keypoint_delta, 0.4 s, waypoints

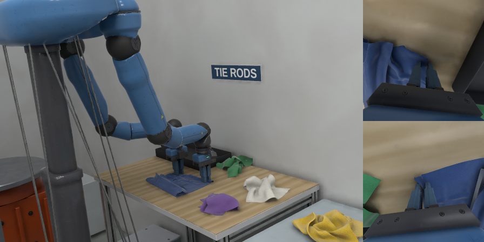R 47 671 1791, 0 100 0, -80 0 -60, 12. L -76 671 1914, 0 100 0, 80 0 60, 17. Base. Camera 1544, -2 22 98, 100 9 0

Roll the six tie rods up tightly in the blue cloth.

R497503498495501495505501503 L497503497493501496506501505
